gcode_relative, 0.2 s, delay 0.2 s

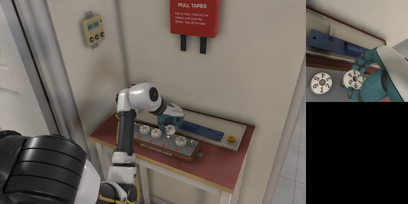R 494 -322 942, 1 0 -100, 71 -70 1, 32, tips 15 23 124, 24 71 126, 6 70 125, -10 42 56, -22 41 51. Base. Camera -214 -405 1525, 82 16 -54, 15 -99 -6

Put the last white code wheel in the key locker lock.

G91 G1 X0.0 Y-0.5 Z-0.2 A0.0 B0.0 C0.0 S17.3
